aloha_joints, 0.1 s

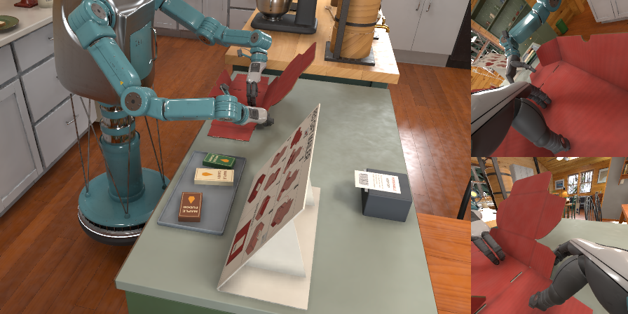R joints 48 22 -12 64 74 -72 -5, 610 -187 32, -21 68 -71, 96 29 0, 76, tips 15 2 125, 21 92 125, 4 93 125. L joints 64 9 -45 63 68 -75 -59, 578 20 17, 11 -1 -99, 1 100 -1, 76, tips 15 -1 125, 21 -93 125, 4 -92 125. Torso joints 261. Base. Camera 795 -1454 739, -15 82 -56, 98 21 4
[1.109, 0.156, -0.789, 1.108, 1.195, -1.316, -1.025, 0.79, 0.015, -0.001, 0.125, 0.021, -0.093, 0.125, 0.004, -0.092, 0.125, 0.838, 0.389, -0.212, 1.113, 1.292, -1.255, -0.082, 0.79, 0.015, 0.002, 0.125, 0.021, 0.092, 0.125, 0.004, 0.093, 0.125, 0.261, 0.000, 0.000, 0.000]

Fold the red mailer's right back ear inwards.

[1.091, 0.157, -0.784, 1.080, 1.204, -1.298, -1.062, 0.83, 0.016, 0.002, 0.125, 0.021, -0.094, 0.126, 0.004, -0.092, 0.125, 0.752, 0.420, -0.204, 1.303, 1.292, -1.284, 0.011, 0.79, 0.015, 0.002, 0.125, 0.021, 0.092, 0.125, 0.004, 0.093, 0.125, 0.260, 0.000, 0.000, 0.000]
